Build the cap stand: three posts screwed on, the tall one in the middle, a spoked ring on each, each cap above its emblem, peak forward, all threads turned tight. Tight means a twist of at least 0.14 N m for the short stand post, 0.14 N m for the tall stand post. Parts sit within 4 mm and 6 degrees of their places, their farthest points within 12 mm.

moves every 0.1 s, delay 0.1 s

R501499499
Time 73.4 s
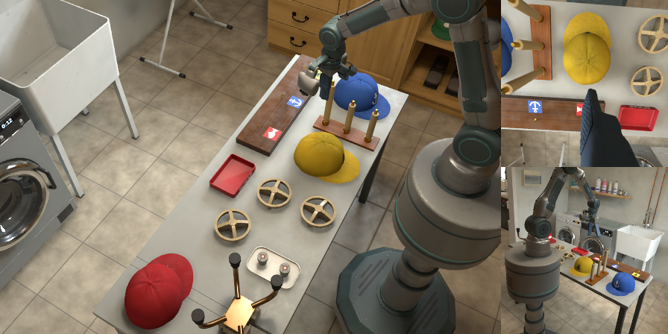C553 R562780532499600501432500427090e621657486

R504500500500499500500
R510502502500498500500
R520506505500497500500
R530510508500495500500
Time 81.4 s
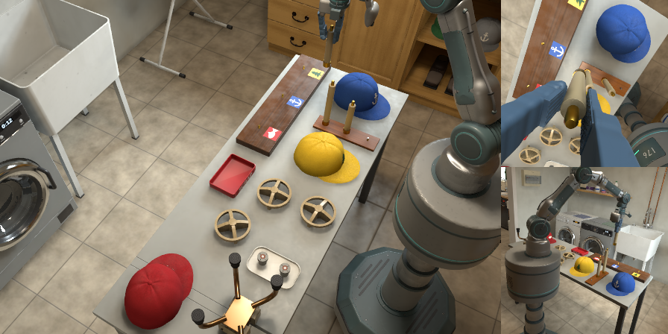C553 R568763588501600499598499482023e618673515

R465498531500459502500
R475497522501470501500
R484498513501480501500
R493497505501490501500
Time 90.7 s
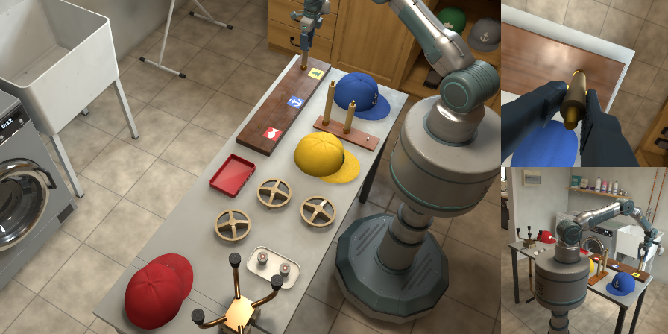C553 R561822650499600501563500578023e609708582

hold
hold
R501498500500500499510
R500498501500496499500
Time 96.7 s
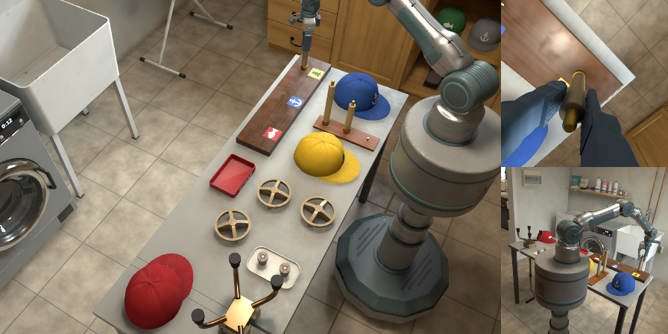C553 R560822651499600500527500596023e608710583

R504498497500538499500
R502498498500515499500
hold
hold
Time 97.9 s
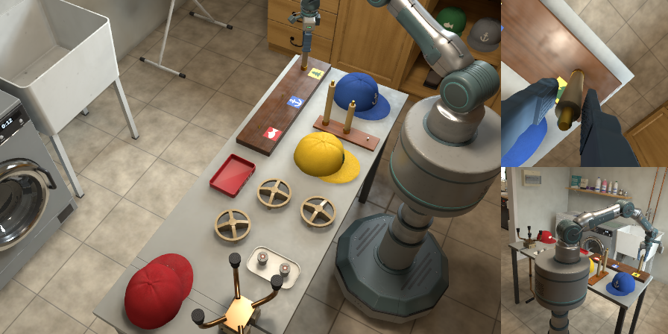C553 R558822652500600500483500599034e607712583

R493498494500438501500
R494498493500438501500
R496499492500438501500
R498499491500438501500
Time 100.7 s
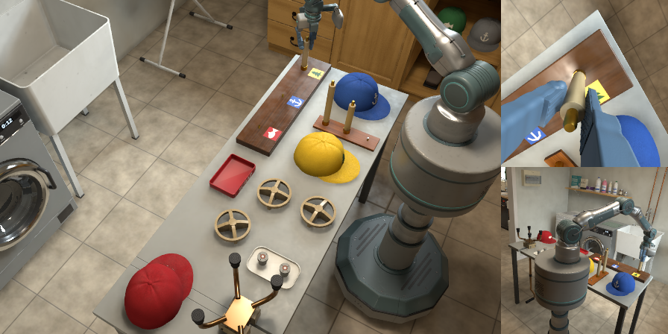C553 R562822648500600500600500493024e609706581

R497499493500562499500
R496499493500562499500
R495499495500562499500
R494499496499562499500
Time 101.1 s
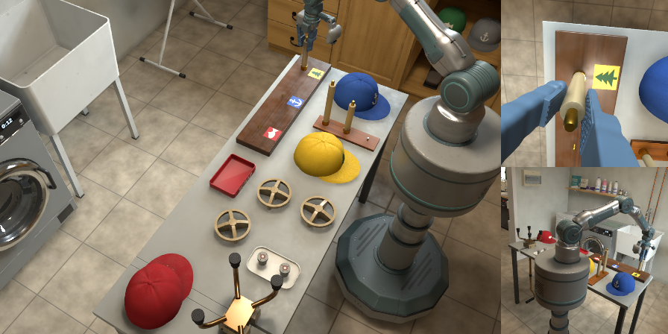C553 R561822646500600501557501418024e608705580

R494499497499563500500
R494499498500563500500
R494499500500562500500
R494499501500562500500
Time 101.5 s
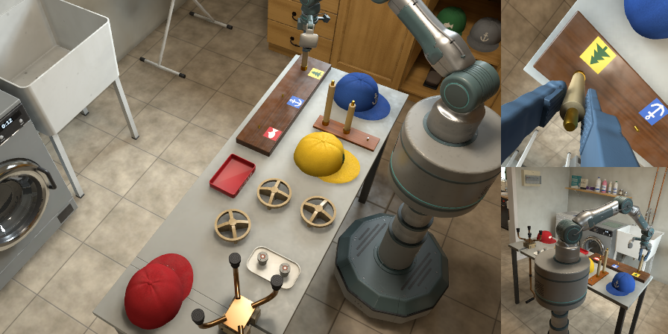C553 R558822645501600500472501404024e607707580

R495499503500562500500
R496499504501563500500
R497499505501563500500
R499499505501562500500
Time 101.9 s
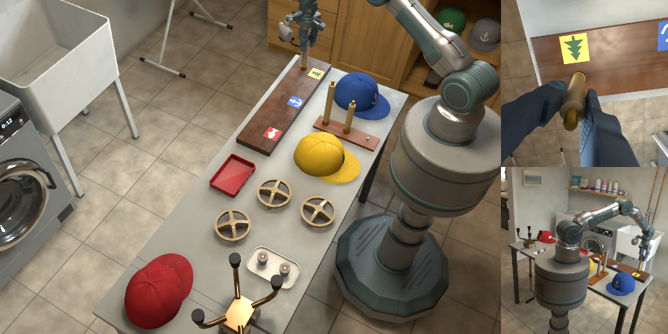C553 R556822647501600499407500462024e606710581

R500499505501562500500
R502499505502562499500
R503499505501562499500
R504499504501562499500
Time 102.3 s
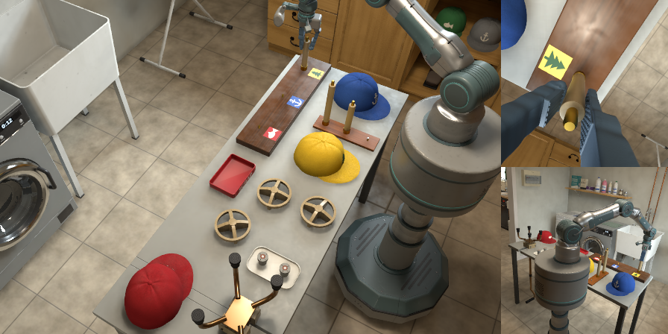C553 R556822649500600499412500548024e607712582

R505499503501563499500
R506499501501563498500
R507499500500562498500
R507499498500562499500
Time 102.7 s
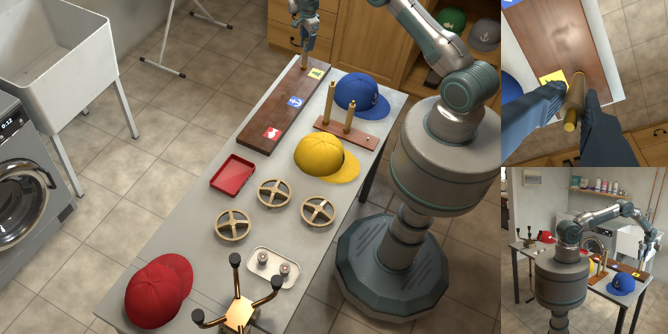C553 R558822651500600500483500599024e608711583

R507499497500562499500
R506499496500558499500
R504499496500538499500
hold
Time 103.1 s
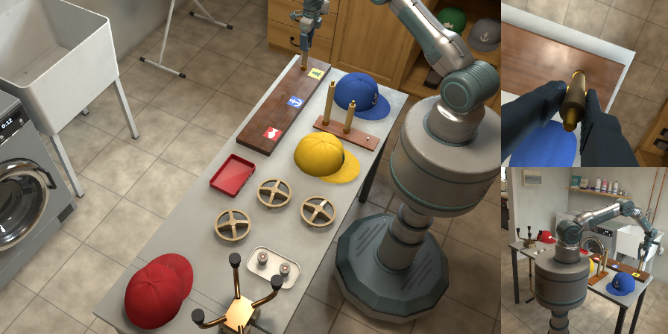C553 R561822650499600500562500579024e609709583

hold
R500499498500500499500
hold
hold
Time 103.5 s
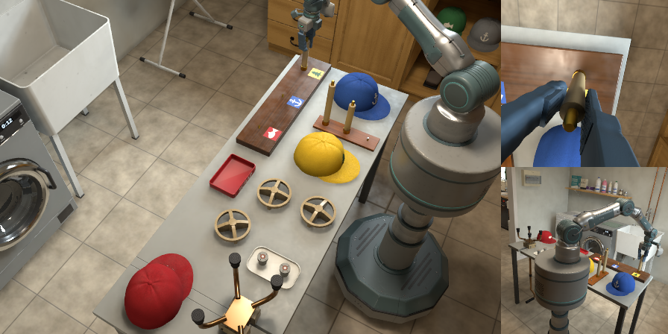C553 R561822650500600500566500575024e609709583

R501499499500500500510
R501499501500497500500
R500499503500479500500
R497498503500458500500
R495498502500448500500
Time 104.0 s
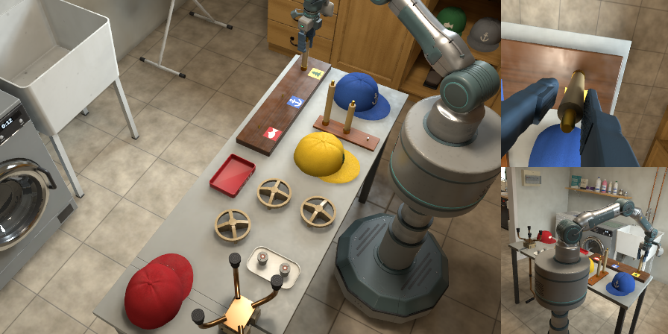C553 R561822651500600500550500587034e609711583

R493498500500446500500
R493498499500446501500
R493498497500446501500
R494499495500446501500
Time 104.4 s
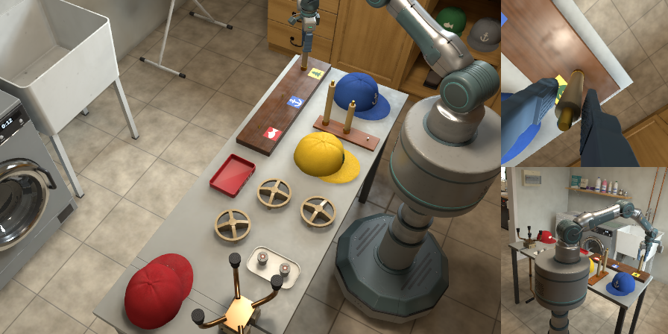C553 R558822652500600500475500597034e607713583

R494499494500446501500
R496499493500446501500
R498498493500449501466
R501498494500467500500
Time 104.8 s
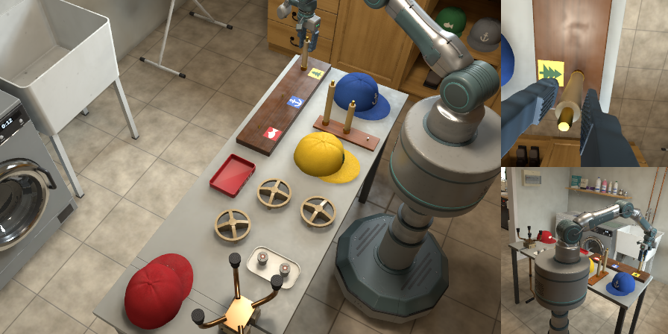C553 R556822650500600500415500552034e606712582

hold
R502498498
R501498499500504500500
R502498501500522500500
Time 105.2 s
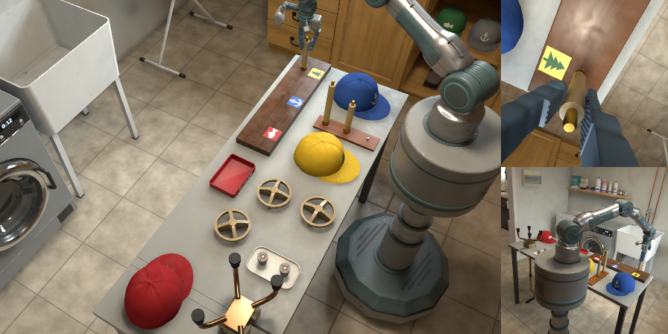C553 R556822649500600500406500534024e606711582

R503498502500541500500
R504498503500552499500
R505498502500554499500
R505498501500554499500
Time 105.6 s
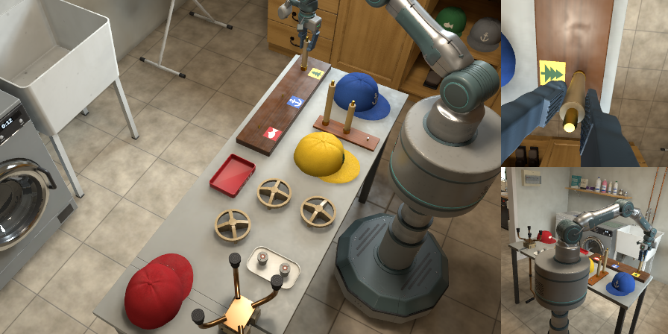C553 R557822651500600500440500580024e607712583

R506498500500554499500
R506498499500554499500
R506498498500554499500
R506498497500555499500
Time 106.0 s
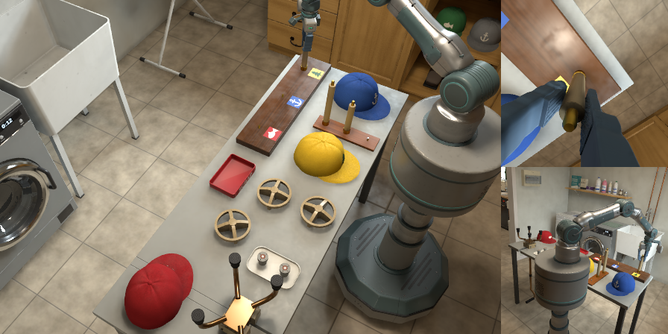C553 R559822651499600500513500599024e608710583

R506498496500552499500
R504498496500534499500
hold
hold
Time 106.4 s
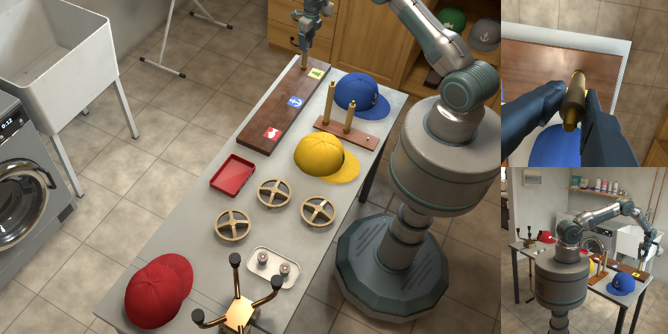C553 R561822650500600500566500576024e609709583

R500498499
R500498499500500500510
R500498500
R501498501500498500500
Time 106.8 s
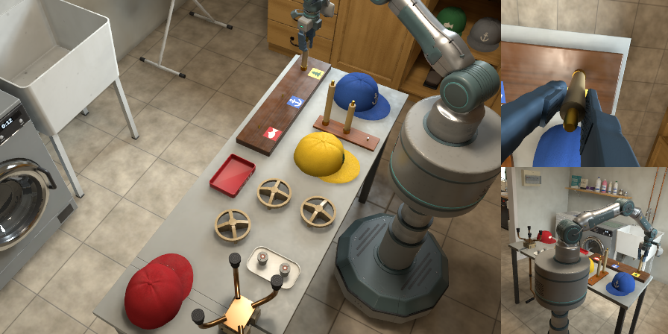C553 R561822651500600500566500575028e609710583

R500499502500483500500
R498499502500467501500
R496499501500459501500
R495499499500461500466
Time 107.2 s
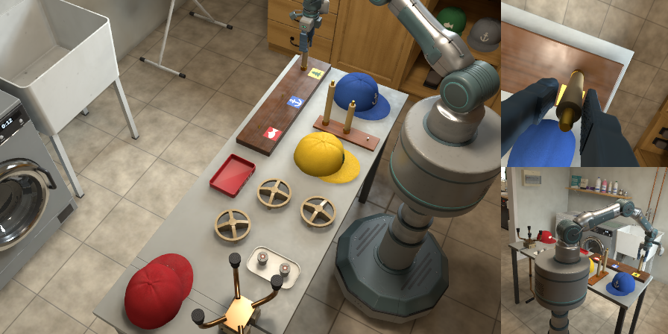C553 R560822652500600500533500594034e608711583

R497499497500474500500
R499498496
hold
R501497498500503500500
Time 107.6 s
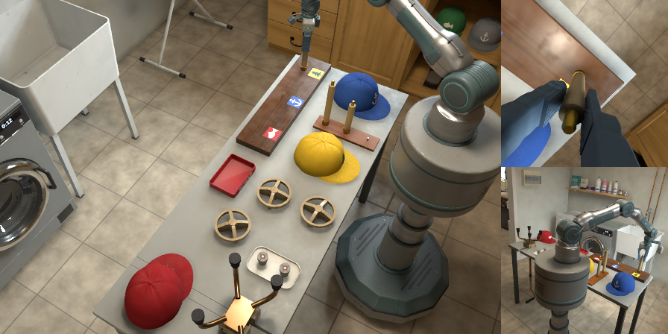C553 R559822651500600500510500599024e608711583

R502497498500517500500
R504497498500533500500
R505498497500542500500
R505498496500540500500
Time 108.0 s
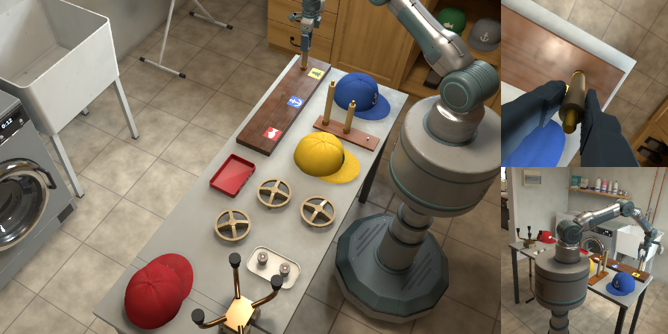C553 R560822651500600501547499588024e608710583

R503498496499526500500
hold
R500498498500502500500
R500498499500501500500
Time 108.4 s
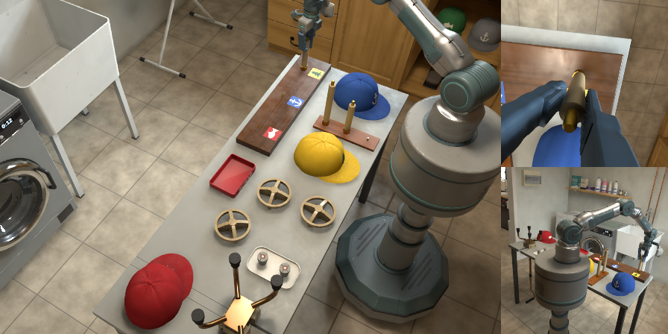C553 R561822650500600500565500576023e609709583

hold
hold
R501498499500500500510
R501498500500498500500
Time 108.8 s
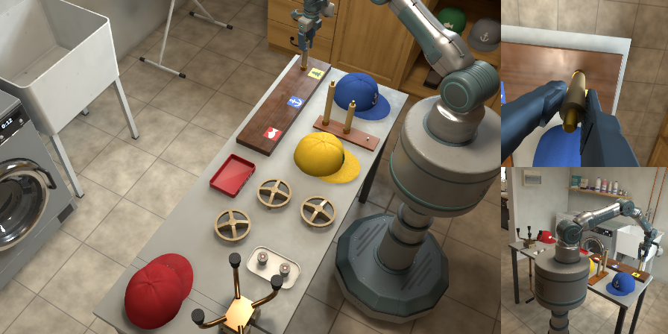C553 R561822650500600500565500576024e609710583

R500498501500484500500
R498499502500468500500
R496499501500459500500
R495499499500460501466
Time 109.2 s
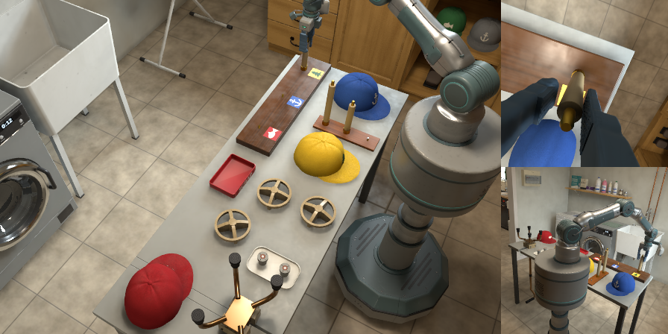C553 R560822652500600500533500594034e608711583

R497499497500474501500
R499498497
hold
R501498498500503500500
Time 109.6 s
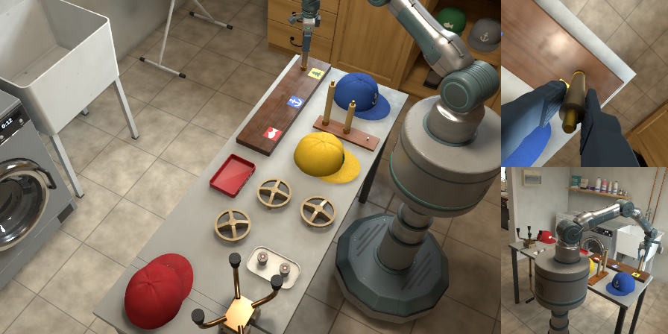C553 R559822651500600500511500599024e608711583

R502498498500517500500
R504498497500533500500
R505498496500542500500
R505498495499540499500
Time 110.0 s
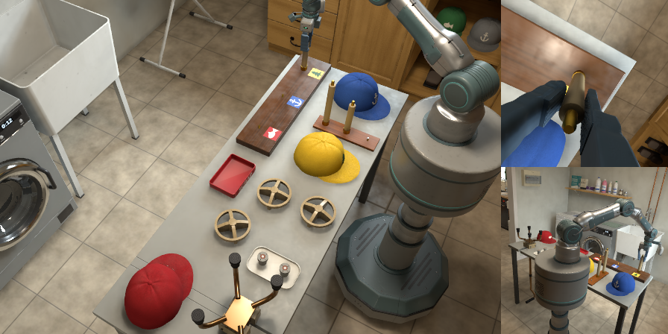C553 R560822651499600501547499588024e608709583

R503498496499526499500
hold
R500498498500502500500
hold
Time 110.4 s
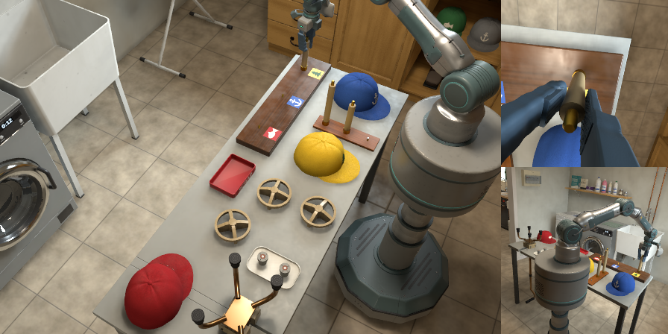C553 R561822650500600500566500575023e608709583

hold
R500498498500501500514
hold
hold
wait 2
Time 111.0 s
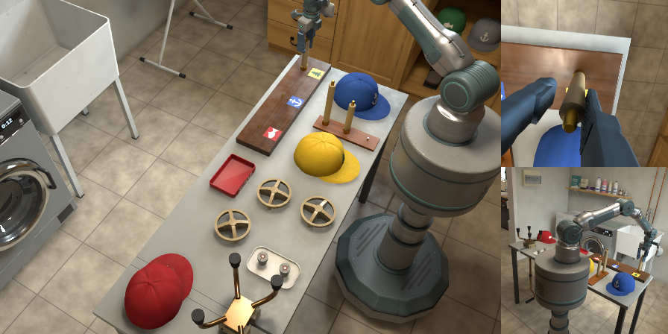C553 R561822650500600500566500575038e608709583

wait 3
R501496499
R501492499
R502483500
R503474500500499500500
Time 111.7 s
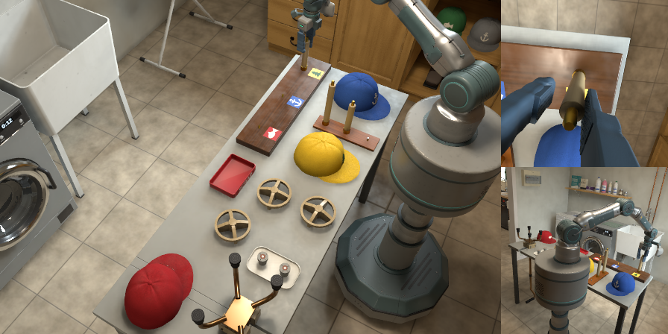C553 R561820650500600500566500575038e609708582

R504465497500494500500
R507462491500487500506
R512468480500475500500
R517477469500463500500
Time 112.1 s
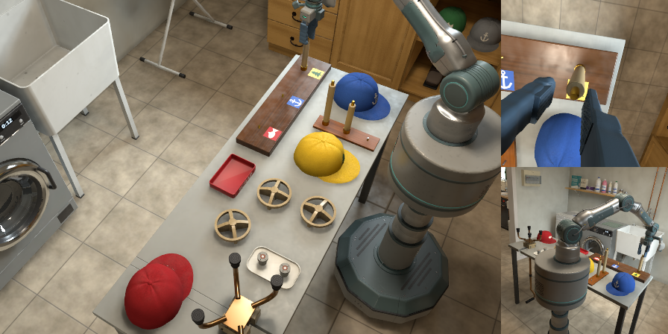C553 R563807649500600500556500583038e612696578

R521487461499452500500
R524493456499446501500
R525496454499443500500
R526496454499442500500
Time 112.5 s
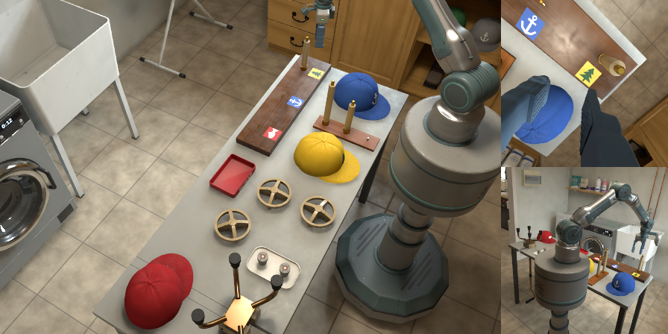C553 R572803633499600500490500600044e618681568

R525496454499442500500
R526496454499442500500
R526496454499442500500
R526496455499442500500
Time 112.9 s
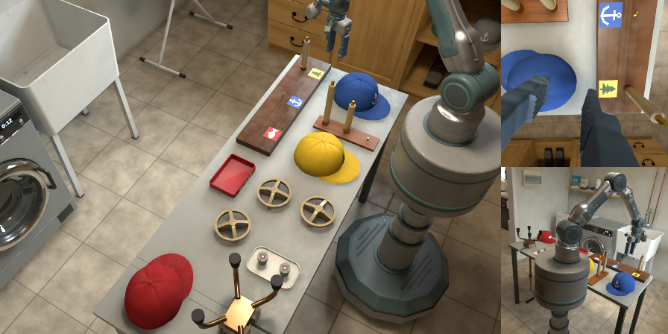C553 R582802614500600501420500559044e624669558

R525496455499442500500
R525496455499443500500
R524497457499447500500
R521497463499453500500
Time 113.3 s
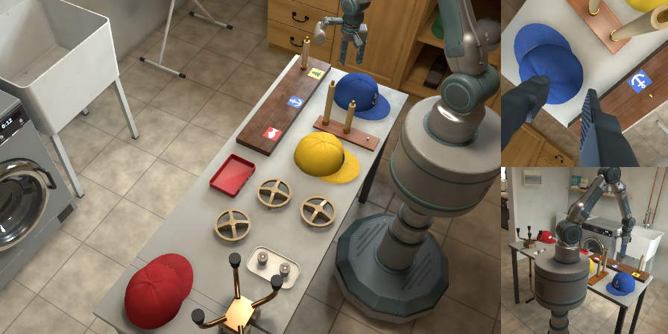C553 R592801596500600501402500482044e629660548

R516497473499465500500
R510498482499477499500
R505499491499489499500
hold
